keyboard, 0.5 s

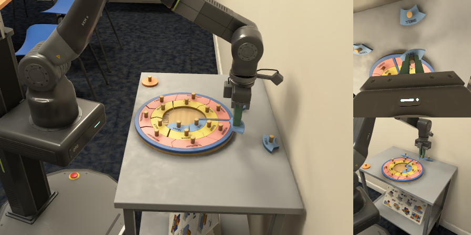R 180 608 837, 0 100 0, -13 0 -99, 12. Camera 681, 1 59 81, 100 -2 0

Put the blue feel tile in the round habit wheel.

> a96 w88 q30 x4
